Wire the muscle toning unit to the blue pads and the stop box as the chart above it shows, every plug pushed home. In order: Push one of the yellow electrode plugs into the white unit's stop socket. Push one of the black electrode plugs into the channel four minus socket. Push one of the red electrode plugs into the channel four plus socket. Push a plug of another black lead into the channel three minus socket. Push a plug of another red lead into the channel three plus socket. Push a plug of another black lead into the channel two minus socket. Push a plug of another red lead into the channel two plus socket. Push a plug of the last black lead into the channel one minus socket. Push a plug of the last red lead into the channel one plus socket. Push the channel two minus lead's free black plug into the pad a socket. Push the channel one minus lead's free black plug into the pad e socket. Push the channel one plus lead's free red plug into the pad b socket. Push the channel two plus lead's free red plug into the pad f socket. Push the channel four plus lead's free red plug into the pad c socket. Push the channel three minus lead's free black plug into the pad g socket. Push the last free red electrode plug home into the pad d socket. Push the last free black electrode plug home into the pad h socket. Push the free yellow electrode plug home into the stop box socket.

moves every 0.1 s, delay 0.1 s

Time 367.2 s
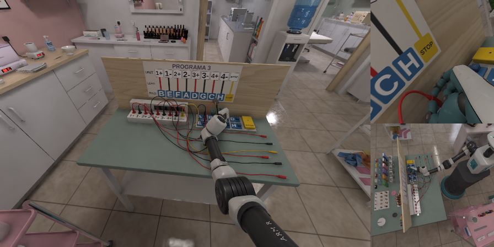C542 R547626422471543586595500532000t516537605i518557608m507546562r490544555l478542550e537607294 E494535

R496501502496500498500
hold
R499501498
R500501498
R500501498
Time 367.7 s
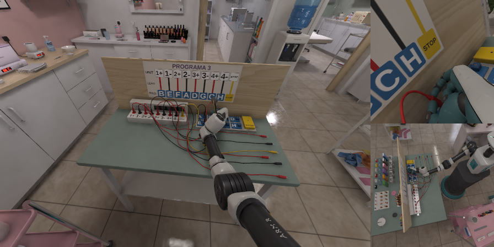C542 R547628423471547583595500532000t516537605i518557608m507546562r490544555l478542550e536606296 E494535

R499500498
R499500497
R499500496
R500500495
R501500495
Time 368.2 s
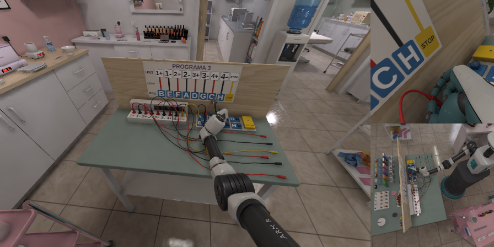C542 R547629423471547583595500532000t517537605i518557608m507546562r490544555l478542550e536607295 E494535

R503501493t503516491i504484489m500499501
R504502491t503519489i504481487
R503504492t503522486i505479484
R502506495t504524483i506477481
R501506497t504527480i506475478
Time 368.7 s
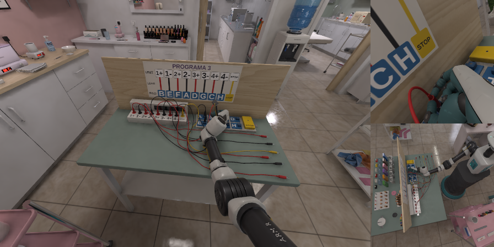C542 R548629421471546584595500533000t517537605i519557608m507545563r490544555l478542550e537609293 E494535

R501504497t504527479i506474477
Rt504527479
hold
hold
hold
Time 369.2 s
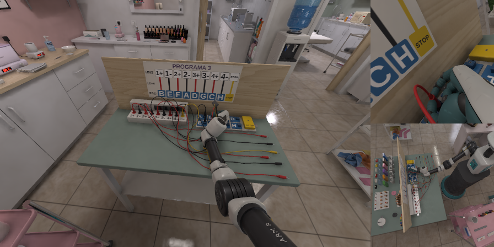C542 R548630421471546584595500533000t518537605i519557608m507545563r490544555l478542550e537609293 E494535

hold
Rt504525481i506474478
R501501497t501514492i502485491
R500499497t500499500i500499500
R500497498t499498500i499502500
R500494499t500496500i499505500
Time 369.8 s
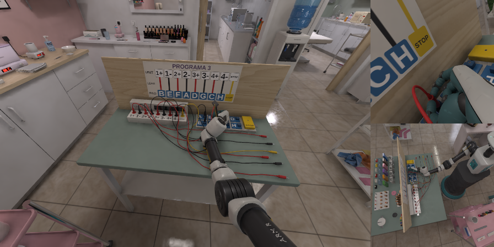C542 R548630420471547583595500532001t518535606i519558609m507545563r490544555l478542550e537609293 E494535

R500489499499500499500t500495500i499505499m500499503r500498502l500499502
R500485498499500499500m500499506r500499504l500499503
R500488498t500498500m500500506r500498507l501498506
Rt500500501i499500500m499500506r500500504l501499503
Ri500499500m499500506r500500502
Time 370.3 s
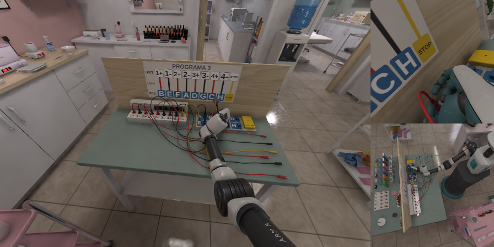C542 R548626420472548583595500532008t518531606i518563608m507544570r490541562l478540556e536609293 E494535

Rr500500502l500500502
Rm500500502
Rt500505500i501495500m500500501r500499504l501499504
Ri500495500r500499503
Ri500495500
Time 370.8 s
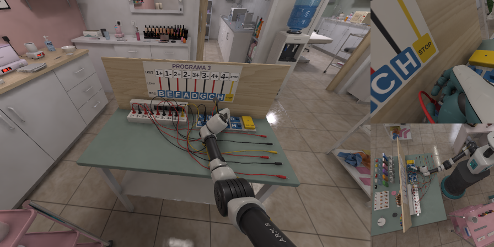C542 R548626420472548583595500532002t518534607i519559608m506543574r490541565l479539559e536609293 E494535

Ri500495500
Rt500501500i501495500
Rt500497500i501494500
Rt500500499i500497498
Rt501508495i502492494m500500498r500500498l500501498
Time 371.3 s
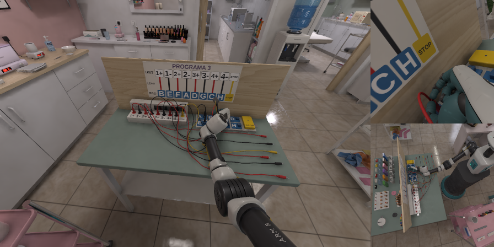C542 R548626420472548583595500532000t518534607i519553608m506543574r490540566l479539560e536609293 E494535

Rt502516491i503487490m500500497r500500497l500500497
Rt502519489i503484488m500500497r500500497
R499499499m500500497r500500497l501500497
R499504498500500499500m500500497r500500497
R500507498500500498500i504484489m500500497r500500497l501501498
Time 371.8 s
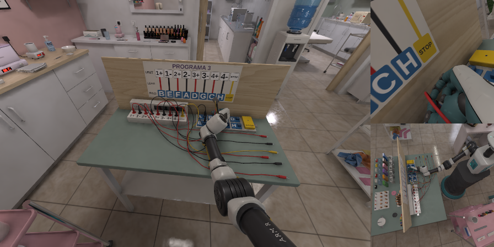C542 R548626421472548583595499532000t517538605i519552607m506544569r490540561l479539555e536609293 E494535

R500511498500500497500m500500497r500500497l500500498
R500513498
R500516498499500498500m500500497r500501497l500500498
R501519497499500498500
R501521497499501498500
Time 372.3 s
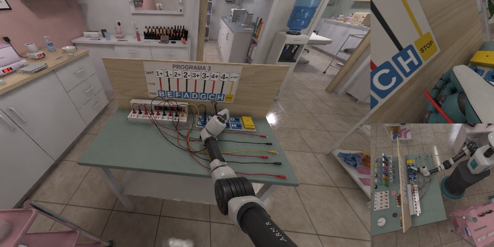C542 R548628422473547584594495533000t518538604i519552606m506544565r490541557l479540552e537608295 E494535

R500519497m500501498r500501499l500501499
R499517497498500499500
hold
Rt501516492r499501499l500501499
hold
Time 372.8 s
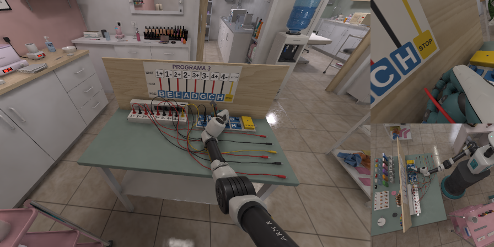C542 R548629422474547584594494533000t519538603i519552606m506545563r490542556l478541551e537608295 E494535

Ri504484490
R500512497498501501500t500510496i502490494m500500502r500500502l500499501
R500508497498501502500t499500501i500503499m500500504r500499503l501498506
R501503497498500503500t498492504i498511501m500499509r500498508l501498505
R502498495498500504500t498490505i498512502m500499509r500499505
R505492488498500503500t498490504i498512503m500499504l500500502
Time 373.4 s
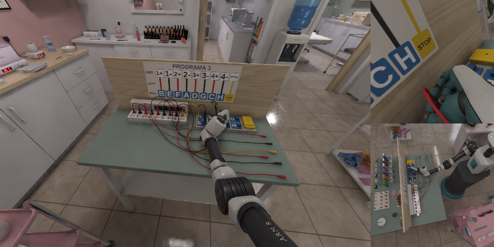C542 R549630420473549583595498532006t518532607i518562607m506543572r490541563l479539556e537609293 E494535

R506482481499499500500t499496500i499505501m500500502r500500502l500500502
R507473476495495494500t500500498i500500499m500500502
R508464475491492489500i500498499r500500502l501500502
R514464477488488484500i500498500r500500502
R521475478486486481500
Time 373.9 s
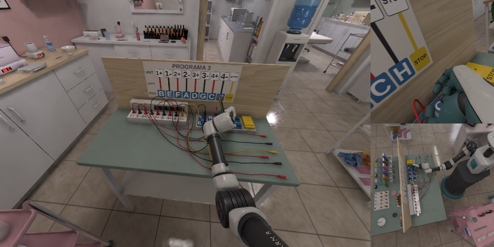C542 R553617410471561574590492542010t518529606i517565608m506543574r490541565l479539559e538615287 E494535

R529487480484484479500l500500501
R535497482483484479500
R538504484483484479500
R538506485484484479500
R538507485484483478500
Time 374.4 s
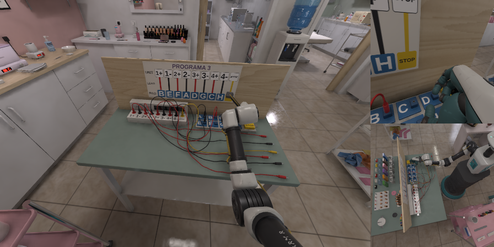C542 R571618400481587545569479569010t518529606i517565608m506543575r490541566l478539560e552614288 E494535

R537507485484483478500
R537508484483484479500
R537508484483484479500
R537508484484484479500
R536508484484484479500
